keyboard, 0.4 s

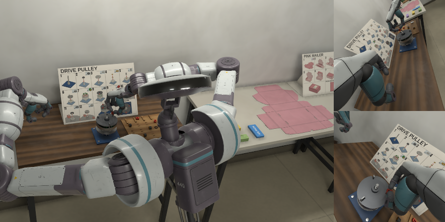R -119 1197 1578, -7 99 -12, -74 3 68, 0, tips 24 43 133, 27 71 135, 9 56 78. L -460 1174 1435, 1 100 0, -62 0 -78, 17, tips 24 -32 134, 26 -84 135, 9 -55 93. Camera 1326, 8 59 81, 99 -13 0

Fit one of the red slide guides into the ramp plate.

R> f2 w1 i1 q1 j1 x1
